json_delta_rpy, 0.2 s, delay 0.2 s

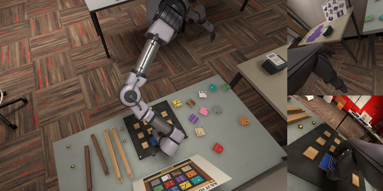R 130 -566 50, 0 -1 -100, -70 72 0, 57, tips 15 10 125, 24 82 125, 5 82 125, -12 42 58, -27 39 53. L 229 320 122, 0 0 -100, -100 0 0, 96, tips 15 12 123, 26 -105 124, 5 -106 125, -16 -106 122, -40 -102 103. Base. Camera 189 -806 1031, -22 44 -87, 93 37 -5

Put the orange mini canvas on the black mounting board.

{"right": {"position": {"x": 45.7, "y": 29.9, "z": 3.2}, "rotation": {"roll": 0.1, "pitch": 0.1, "yaw": -8.9}, "grip": 0.65, "ring": {"ring_x": 0.1, "ring_y": -0.2, "ring_z": 1.0}, "little": {"little_x": 0.2, "little_y": -0.5, "little_z": 1.7}}}
